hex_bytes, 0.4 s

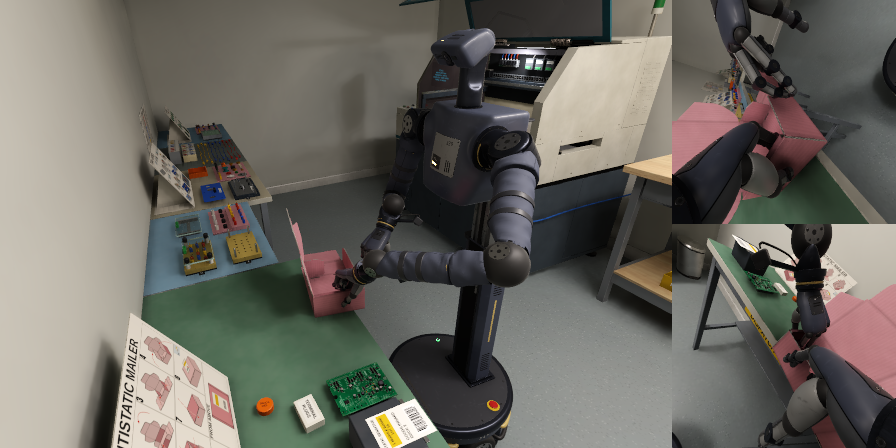R 102 695 1023, -6 99 -9, -61 -11 -79, 96, tips 15 -12 123, 24 106 124, 6 106 125, -10 40 67, -21 39 60. L -10 715 895, -42 90 -11, 21 -2 -98, 3, tips 14 -38 122, 23 -56 123, 8 -56 123, -10 -43 56, -22 -42 51. Base. Camera 1613, -2 45 89, 100 5 0

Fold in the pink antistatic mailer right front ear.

81C7D27FE7F07F67FF00080080080080080080080080080080080080080080080080D7FE81C800800800FFF800800800800800800800800800800800800800800800800800800
